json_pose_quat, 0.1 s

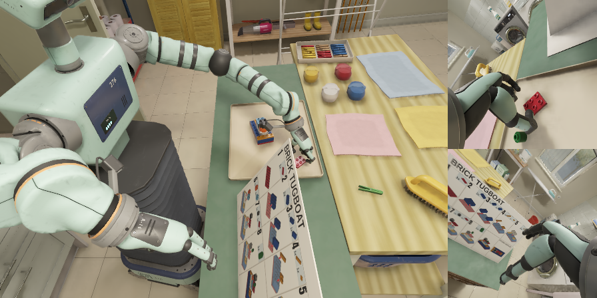R 429 -362 352, -1 0 -100, 100 0 -1, 81, tips 13 -10 103, 18 89 104, 3 90 105. L 627 124 33, 0 0 -100, -78 63 0, 29, tips 13 -10 91, 13 -68 91, 5 -37 62. Base. Camera 570 -483 748, -23 64 -74, 97 22 -11
{"right": {"position": [0.429, -0.362, 0.352], "rotation": [0.002, -0.707, -0.707, 0.001], "gripper": 0.081, "thumb": [0.013, -0.010, 0.103], "index": [0.018, 0.089, 0.104], "middle": [0.003, 0.090, 0.105]}, "left": {"position": [0.627, 0.124, 0.033], "rotation": [0.000, -0.430, 0.903, 0.001], "gripper": 0.029, "thumb": [0.013, -0.010, 0.091], "index": [0.013, -0.068, 0.091], "middle": [0.005, -0.037, 0.062]}, "base": [0.000, 0.000, 0.000]}

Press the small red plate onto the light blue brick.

{"right": {"rotation": [0.003, -0.707, -0.707, 0.002]}, "left": {"rotation": [0.000, -0.431, 0.903, 0.001], "gripper": 0.030, "index": [0.013, -0.069, 0.091]}}
